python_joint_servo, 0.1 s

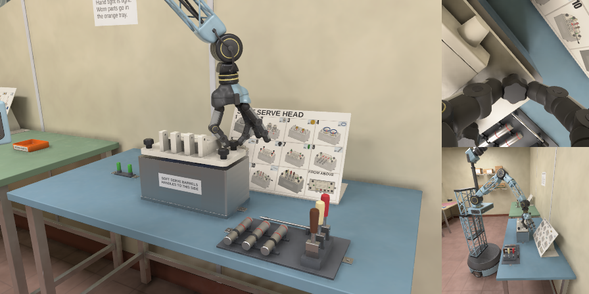R joints -11 50 -25 95 30 38 -4, 785 -95 206, 6 -3 -100, 90 -43 7, 23, tips 0 -25 175, 30 97 175, 0 21 177, -30 99 175. Torso joints 606. Base. Camera 7 -876 486, 66 71 -26, 73 -68 -3
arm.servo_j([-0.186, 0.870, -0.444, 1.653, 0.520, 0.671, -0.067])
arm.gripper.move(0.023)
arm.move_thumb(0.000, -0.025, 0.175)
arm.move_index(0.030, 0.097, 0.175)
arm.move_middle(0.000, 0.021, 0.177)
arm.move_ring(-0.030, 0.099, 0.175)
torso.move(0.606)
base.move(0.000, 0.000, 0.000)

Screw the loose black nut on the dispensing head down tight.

arm.servo_j([-0.186, 0.870, -0.444, 1.652, 0.520, 0.672, -0.066])
arm.gripper.move(0.024)
arm.move_thumb(0.000, -0.026, 0.175)
arm.move_index(0.030, 0.099, 0.175)
arm.move_middle(0.000, 0.022, 0.177)
